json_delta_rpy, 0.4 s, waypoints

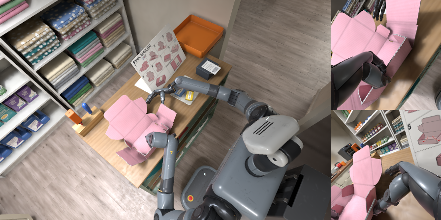R 644 -157 933, -15 91 -39, 98 10 -15, 96, tips 17 -13 122, 29 103 125, 6 107 124, -18 107 121. L 478 45 904, -18 18 -97, -92 33 23, 0, tips 17 -37 123, 24 -54 124, 6 -49 123, -13 -48 121. Base. Camera 181 250 1970, 32 -35 -88, -80 -59 -6

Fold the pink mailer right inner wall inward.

{"right": {"position": {"x": -5.6, "y": 56.6, "z": 3.4}, "rotation": {"roll": 5.9, "pitch": 1.0, "yaw": -0.2}, "thumb": {"thumb_x": -0.1, "thumb_y": -0.1, "thumb_z": 0.0}, "index": {"index_x": 0.5, "index_y": 4.0, "index_z": -1.5}, "middle": {"middle_x": 0.0, "middle_y": 0.1, "middle_z": 0.1}, "ring": {"ring_x": 0.0, "ring_y": -0.2, "ring_z": 0.0}}, "left": {"position": {"x": -0.3, "y": -0.1, "z": -0.1}, "rotation": {"roll": 0.0, "pitch": 0.2, "yaw": -0.1}, "thumb": {"thumb_x": 2.6, "thumb_y": -22.9, "thumb_z": -9.0}, "index": {"index_x": -0.8, "index_y": 15.4, "index_z": -7.6}, "middle": {"middle_x": 0.0, "middle_y": 13.9, "middle_z": -9.8}, "ring": {"ring_x": -0.1, "ring_y": 0.1, "ring_z": 0.0}}}
